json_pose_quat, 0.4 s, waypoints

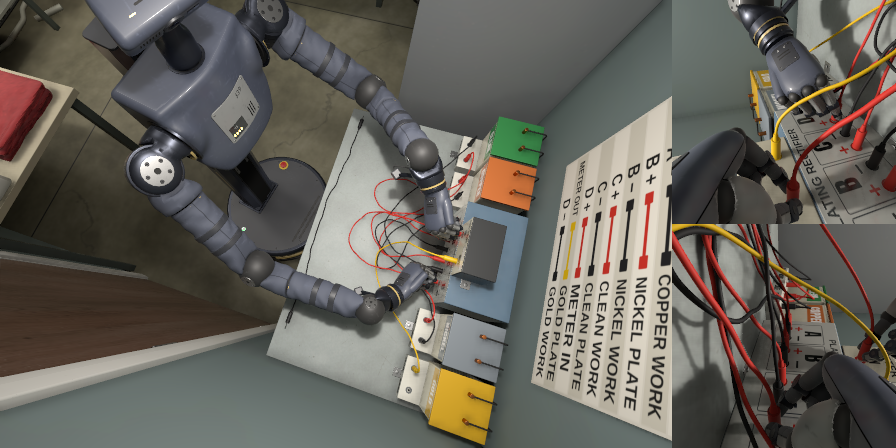R 733 -101 62, 77 28 -58, -19 96 21, 0, tips 18 37 125, 18 59 126, 7 45 62, -10 43 56, -21 42 51. L 713 15 182, 79 12 -60, -15 99 0, 0, tips 17 -37 124, 17 -58 125, 7 -45 63, -10 -43 56, -22 -41 51. Base. Camera 574 -275 975, -17 20 -97, 88 48 -5
{"right": {"position": [0.733, -0.101, 0.062], "rotation": [0.440, -0.040, 0.887, 0.137], "gripper": 0.000, "thumb": [0.018, 0.037, 0.125], "index": [0.018, 0.059, 0.126], "middle": [0.007, 0.045, 0.062], "ring": [-0.010, 0.043, 0.056], "little": [-0.021, 0.042, 0.051]}, "left": {"position": [0.713, 0.015, 0.182], "rotation": [0.443, -0.065, 0.893, 0.033], "gripper": 0.000, "thumb": [0.017, -0.037, 0.124], "index": [0.017, -0.058, 0.125], "middle": [0.007, -0.045, 0.063], "ring": [-0.010, -0.043, 0.056], "little": [-0.022, -0.041, 0.051]}, "base": [0.000, 0.000, 0.000]}

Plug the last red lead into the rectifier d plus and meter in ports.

{"right": {"position": [0.733, -0.101, 0.060], "rotation": [0.441, -0.039, 0.886, 0.136], "gripper": 0.004, "thumb": [0.015, 0.032, 0.125], "index": [0.016, 0.062, 0.126], "middle": [0.007, 0.043, 0.070], "ring": [-0.010, 0.040, 0.062], "little": [-0.022, 0.040, 0.056]}, "left": {"position": [0.714, 0.017, 0.180], "rotation": [0.447, -0.071, 0.891, 0.032], "gripper": 0.004, "thumb": [0.018, -0.034, 0.124], "index": [0.018, -0.062, 0.126], "ring": [-0.011, -0.043, 0.056], "little": [-0.021, -0.041, 0.051]}, "base": [0.000, 0.000, 0.001]}
